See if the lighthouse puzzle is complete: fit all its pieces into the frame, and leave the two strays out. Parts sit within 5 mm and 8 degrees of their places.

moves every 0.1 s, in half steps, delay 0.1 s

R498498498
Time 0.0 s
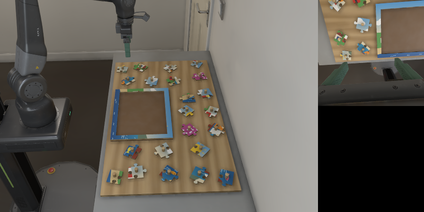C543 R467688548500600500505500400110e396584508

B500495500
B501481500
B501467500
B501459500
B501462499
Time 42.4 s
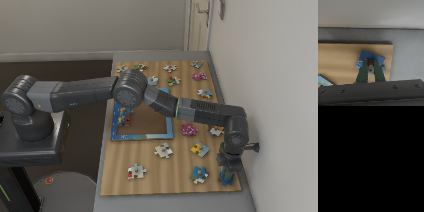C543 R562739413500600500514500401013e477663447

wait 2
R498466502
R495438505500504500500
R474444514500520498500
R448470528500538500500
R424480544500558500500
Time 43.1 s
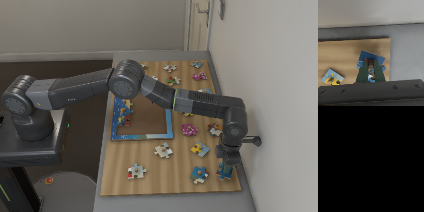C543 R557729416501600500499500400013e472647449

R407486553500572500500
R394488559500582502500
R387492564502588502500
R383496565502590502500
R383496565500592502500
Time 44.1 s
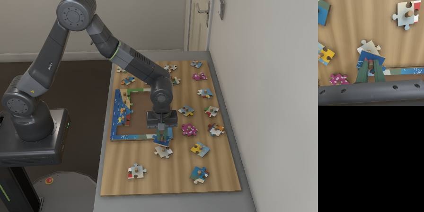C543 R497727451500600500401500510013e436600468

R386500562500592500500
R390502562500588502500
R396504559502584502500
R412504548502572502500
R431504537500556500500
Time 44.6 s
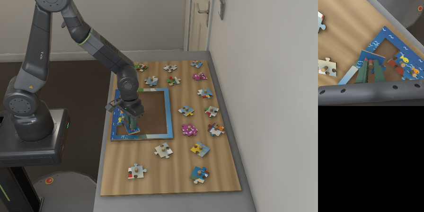C543 R469727468500600500438500578013e420591477

R453508526500538500500
R472514515500522502500
R487530506500510502500
R496542503
R498530500
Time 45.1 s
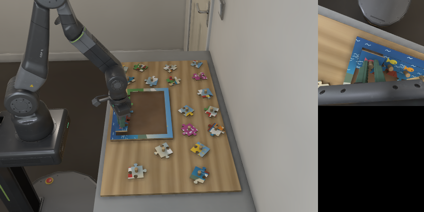C543 R462734472499600500455500589013e423592480

hold
hold
hold
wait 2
R502500498
hold
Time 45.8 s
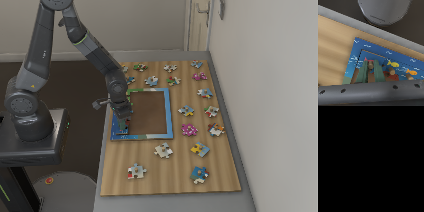C543 R462735472499600500455500589013e424593480

hold
hold
hold
R498502500
R498504500
R498506498
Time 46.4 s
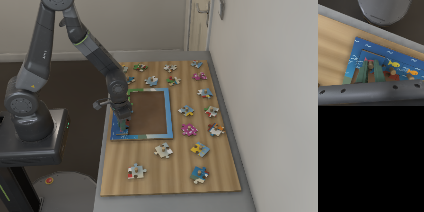C543 R462736472499600500455500589013e425593480

R498508498
R498508498
R500506500
hold
R498500500
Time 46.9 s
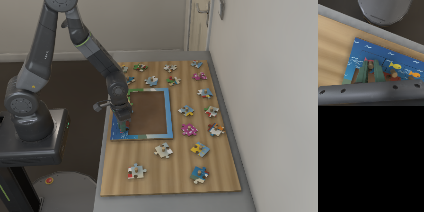C543 R462738472499600500455500589013e427594481

hold
hold
R498500498500502500515
hold
hold
hold
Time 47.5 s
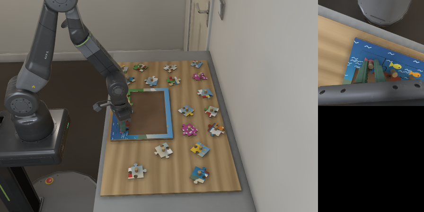C543 R462738472499600500455500590028e427594481

hold
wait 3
R498472500
R499448504500496498500
R500448526502486498500
R504464552500474500500
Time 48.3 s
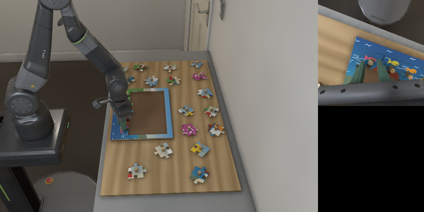C543 R462731473500600500453500588028e418590480

R509476582500458502500
R510482602500446500500
R510486614500442500500
R511490620500438500500
R511492620502438500500
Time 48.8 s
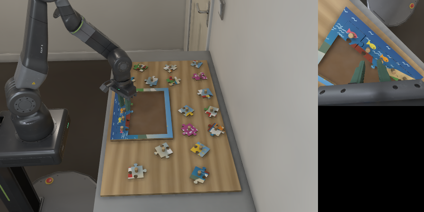C543 R466725502500600499415500553028e414590492

R511494620502438500500
R513496621502436500500
R513498621502436500500
R511500620502438502500
R511500620500438502500
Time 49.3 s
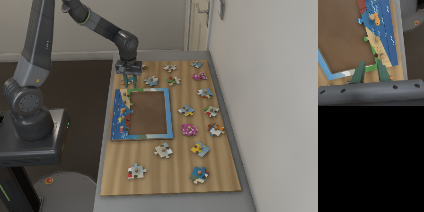C543 R470724532500600500400500501028e416596508

R513502619500436500500
R511502620502436500500
R510502618502438500500
R512502616502440500500
R511504608502442500500
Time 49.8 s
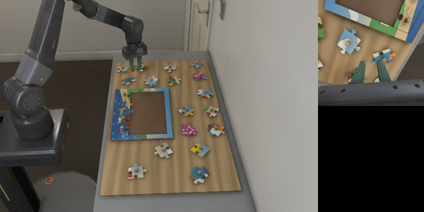C543 R474725566500600499417499444028e418607525

R509504594502448500500
R505506570502462500500
R503508546502476500500
R501506522502488500500
hold
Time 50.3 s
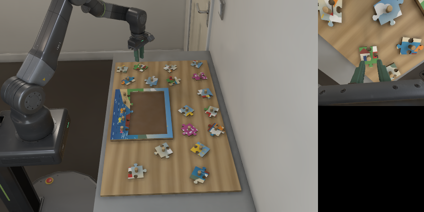C543 R476727587500600500443500417028e420616535

hold
hold
hold
hold
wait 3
R498524498
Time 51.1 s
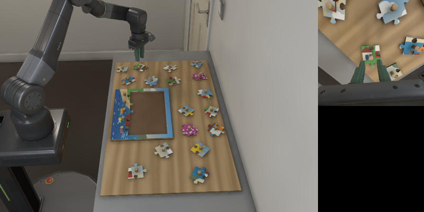C543 R476727587500600500444500417028e420616535

R498548498
R500550498
R500538498
R497524496
R498510498
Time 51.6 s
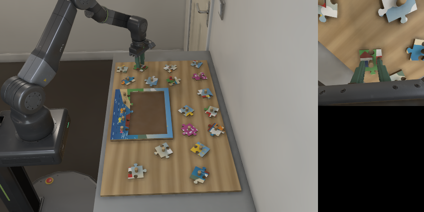C543 R476739587500600500444500417028e423621539

R498502498
hold
R498498498500500500473
hold
hold
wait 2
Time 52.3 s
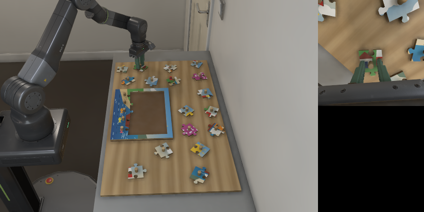C543 R476739587500600500444500417016e423621539

hold
hold
hold
R500466498
R499438492500498500500
R497442468500490500500
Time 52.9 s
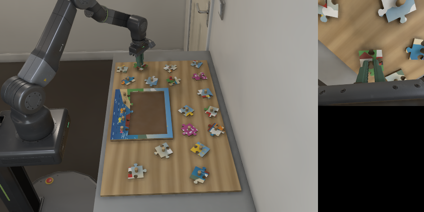C543 R476733586500600500444500417012e421618536

R497464440500482500500
R496478412500474500500
R494484387500466500500
R494490373500462500500
R494494369498460500500
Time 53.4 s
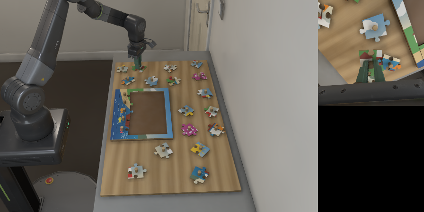C543 R475727561500600501469501405012e419605521

R494498373498462498500
R496500381500464498500
R494504400500468500500
R496506422498476500500
R498510448498484500500
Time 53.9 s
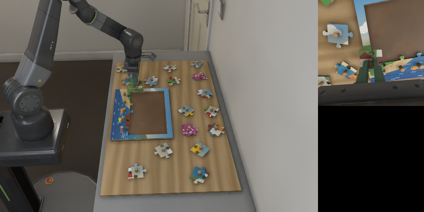C543 R473728532500600501500501400012e419597507

R497518470500490500500
R498532486
R499540494
R500528498
hold
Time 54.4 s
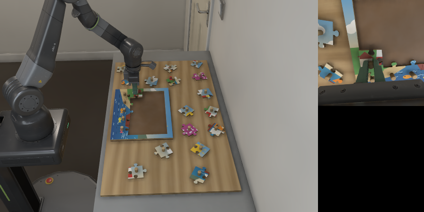C543 R473735528500600500504500400012e424601509

hold
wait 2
R498500498
hold
R498504498
R498508498
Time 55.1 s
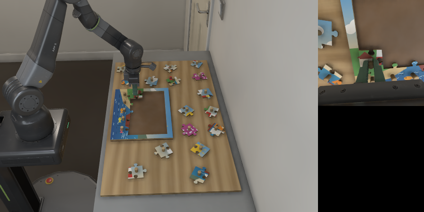C543 R473736528500600500504500400012e424601509

R498510498
R498508498
hold
hold
hold
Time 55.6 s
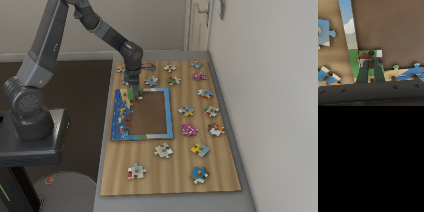C543 R473738528500600500504500400012e425602510

R498498498500498500515
hold
hold
hold
hold
hold
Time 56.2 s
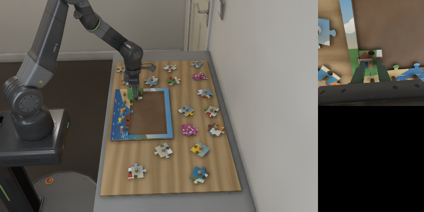C543 R473738528500600500505500400027e425602510

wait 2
R500472498
R502446502
R516444512
R536456523
R559470537
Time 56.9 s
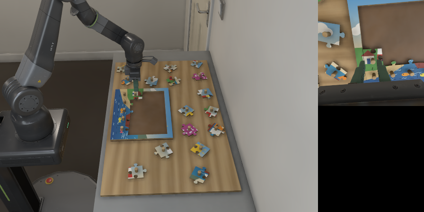C543 R477727531500600500505500400027e421598507

R575480549
R583488554
R588494555
R588498557
R586500557
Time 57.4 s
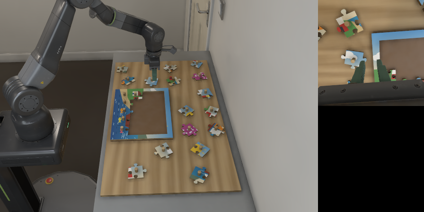C543 R501724545499600500505500400027e434610514

R579504552
R570506546
R552510534
R534512521
R516506510
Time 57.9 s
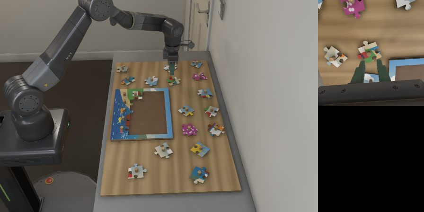C543 R518727557500600500505500400027e444624521

R504500501
hold
hold
R498524498
R498550498
R500552498
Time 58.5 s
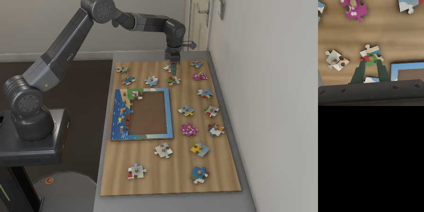C543 R519731557500600500505500400027e446628523

R500538498
R498522498
R498510498
R498502498
hold
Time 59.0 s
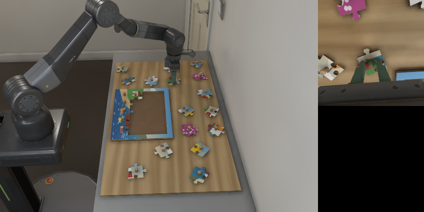C543 R519739557500600500505500400027e448631524

hold
R498498498500500500473
hold
hold
hold
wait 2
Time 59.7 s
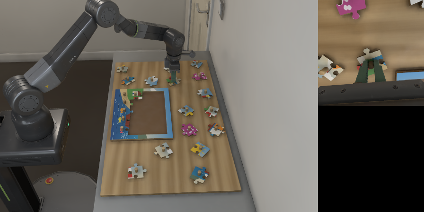C543 R519739557500600500505500400012e448631524

hold
hold
R500466498
R497436494500502500500
R481440481500504500500
R464466465500506500500
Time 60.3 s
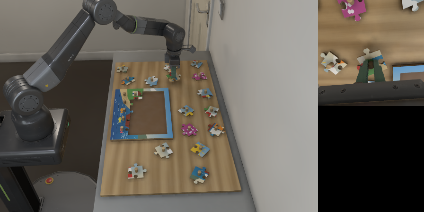C543 R517730556500600500503500400012e444625521

R447480448500510500500
R435486433500514500500
R425490425500516500500
R423492421500516500500
R423494421498516500500
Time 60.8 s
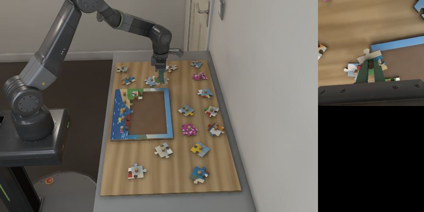C543 R499727538501600501491501400012e433608511

R423498421498516502500
R425502425500516502500
R430502428500514500500
R440502441500512500500
R452506455500510500500
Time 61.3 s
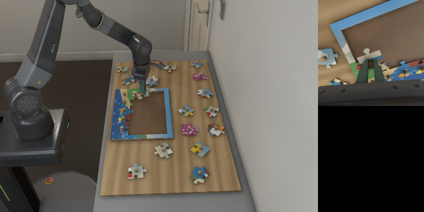C543 R480727519500600501477501403012e423597501

R469512468
R481518481498502500500
R491532491
R497540496
R500528500
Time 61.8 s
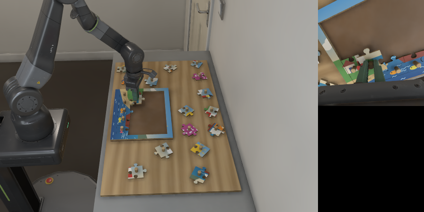C543 R475734515500600500474500403012e425599502

hold
R498498498
hold
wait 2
R498500498
R498504498
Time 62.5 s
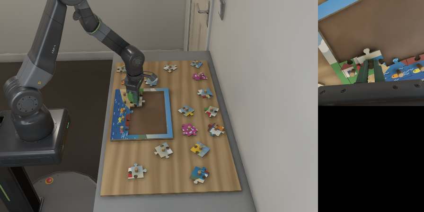C543 R475736515500600500474500403012e426599503

R498508498
R498508498
R498508498
hold
hold
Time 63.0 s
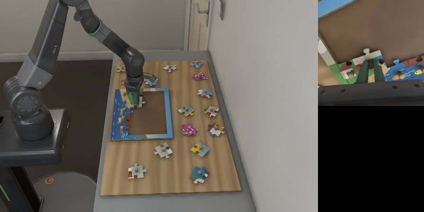C543 R475738515500600500474500403012e428601504

hold
R500498498500502500515
hold
hold
hold
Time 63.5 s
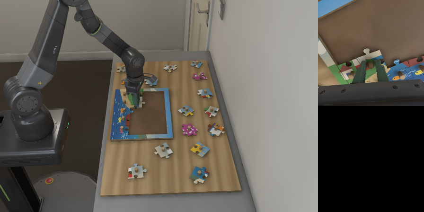C543 R475738515500600500473500404027e428601503

hold
hold
R498472498
R496446503
R489442522
R483452547
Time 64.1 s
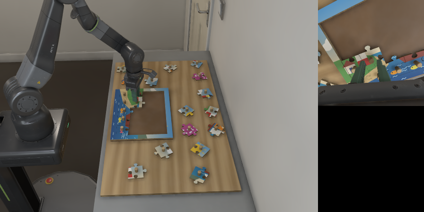C543 R474729517500600500473500404027e421596501

R477466572
R470480590
R466492603
R464498605
R469502598
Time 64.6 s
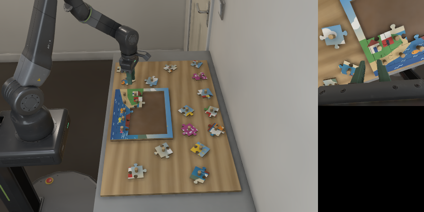C543 R466724545500600499473499404027e414596511

R471506586
R478510564
R484514543
R493508519
hold
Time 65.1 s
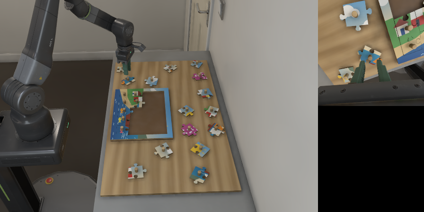C543 R462727558500600499473499404027e412600520

R500498498
hold
R498504498
R498526498
R500546498
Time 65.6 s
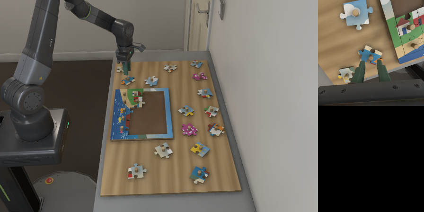C543 R462731558500600500473500404027e413602521

R500548498
R500540498
R497524496
R497510496
R498504498
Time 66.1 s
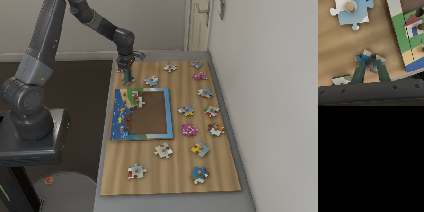C543 R462739558500600500473500404027e417606526

hold
hold
R500498498502500500473
hold
hold
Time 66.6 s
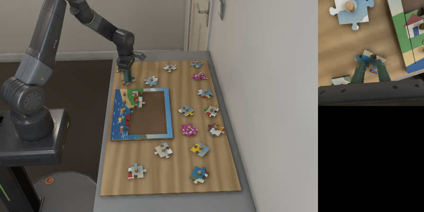C543 R462739558500600500473500404027e417606526

hold
hold
hold
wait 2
R498466498
R499438494500498500500
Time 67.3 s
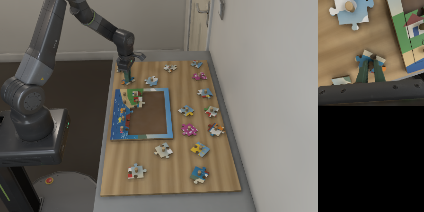C543 R462737558500600500473500404013e416605524

R504442475500490500500
R511464452500482500500
R515480429500474500500
R519486412500466500500
R523490403500462500500
